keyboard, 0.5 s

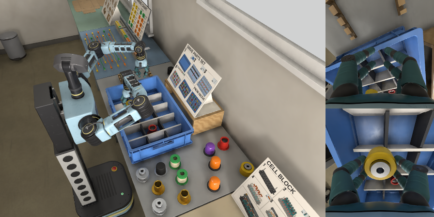R -220 1077 1160, 1 100 -1, 92 0 38, 57, tips 19 -36 130, 19 37 131, -19 36 131, -19 -34 131. L -163 1051 1444, 0 100 0, 100 0 -4, 19, tips 19 17 131, 19 -18 131, -19 -17 131, -19 18 131. Base. Camera 1241, -1 69 72, 100 1 0

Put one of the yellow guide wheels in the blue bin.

R> a45 f28 w33 x15
